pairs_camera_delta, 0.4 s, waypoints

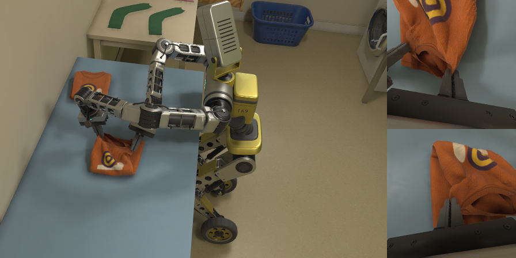R -259 82 1798, -41 90 11, -88 -37 -29, 2. L -400 23 1782, 16 73 67, -98 3 21, 4. Base. Camera 1368, 10 -71 -70

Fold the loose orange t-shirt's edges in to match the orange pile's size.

R: position x=+12 y=-17 z=-10 rotation rx=+0.0 ry=+0.2 rz=+0.1 grip=+2 | L: position x=+3 y=-4 z=-10 rotation rx=+2.0 ry=-0.6 rz=-0.6 grip=-1 | base forward=+0 left=+0 turn_left=+0.0
